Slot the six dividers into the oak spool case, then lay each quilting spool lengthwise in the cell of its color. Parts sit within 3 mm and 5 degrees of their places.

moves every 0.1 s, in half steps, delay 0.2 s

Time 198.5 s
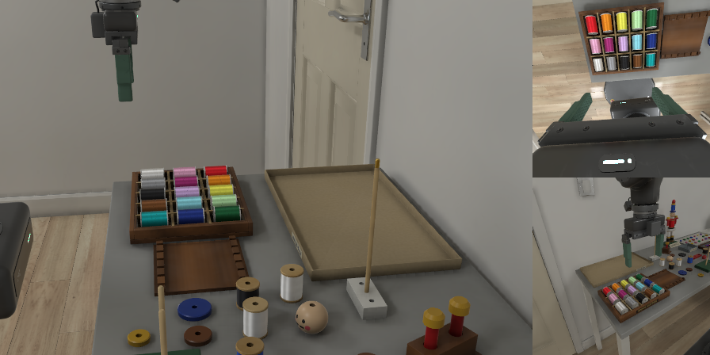C523 R443567500500600500517500401110e367467469

hold
hold
hold
hold
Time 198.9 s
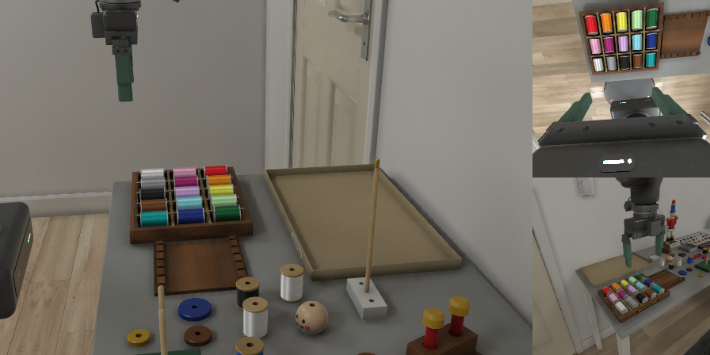C523 R443567500500600500517500401110e367467469

done
